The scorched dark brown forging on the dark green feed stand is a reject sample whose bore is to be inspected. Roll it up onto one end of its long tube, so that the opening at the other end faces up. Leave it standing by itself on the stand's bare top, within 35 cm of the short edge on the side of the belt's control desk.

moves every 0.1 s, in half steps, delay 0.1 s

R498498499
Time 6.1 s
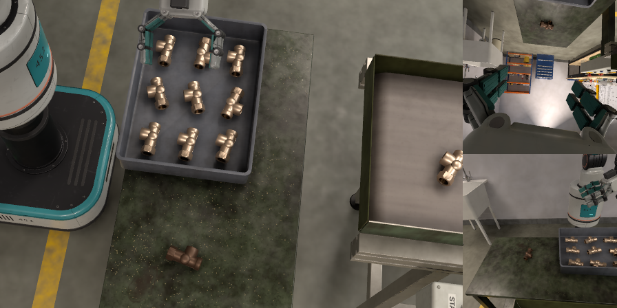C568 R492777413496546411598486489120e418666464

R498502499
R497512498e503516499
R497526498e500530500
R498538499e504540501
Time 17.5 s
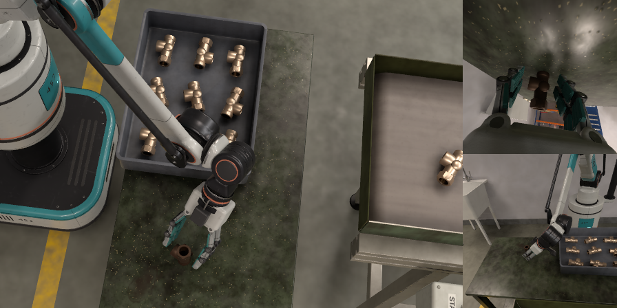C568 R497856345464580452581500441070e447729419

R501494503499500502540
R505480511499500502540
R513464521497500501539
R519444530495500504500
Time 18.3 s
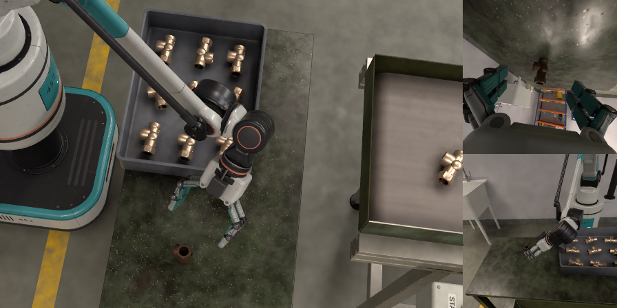C568 R505835355458570442581500441120e446722430

R516444526481500514500
R507470512489500509500
R501488503
hold
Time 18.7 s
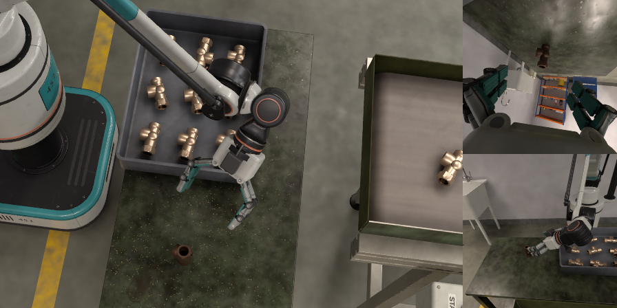C568 R507828359453561436581500441120e448722434

hold
R497498501
hold
R497498501
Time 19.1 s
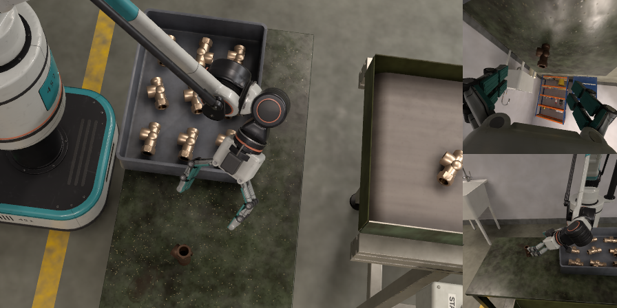C568 R507828359453561436581500441120e448722434

hold
R497498501
hold
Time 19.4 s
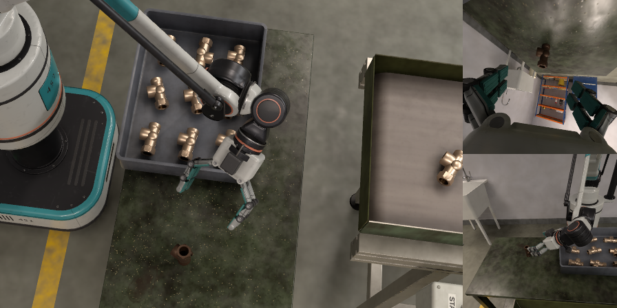C568 R507828359453561436581500441120e448722434

hold
hold
hold
hold
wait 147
done
